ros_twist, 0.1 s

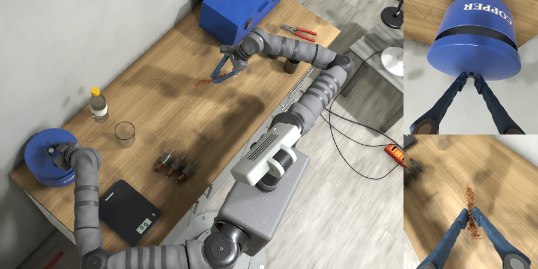R 389 -426 119, 37 42 -83, 75 -66 0, 9. L 749 188 143, 77 -5 -64, 7 100 0, 20. Camera 75 560 1688, 14 -42 -90, -87 -49 10

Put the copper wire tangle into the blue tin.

right_twist: {linear: {x: 0.031, y: 0.066, z: 0.010}, angular: {x: 0.00, y: 0.00, z: 0.00}}
right_gripper: {position: 0.004}
left_twist: {linear: {x: -0.047, y: 0.028, z: 0.040}, angular: {x: 0.00, y: 0.00, z: 0.00}}
left_gripper: {position: 0.000}
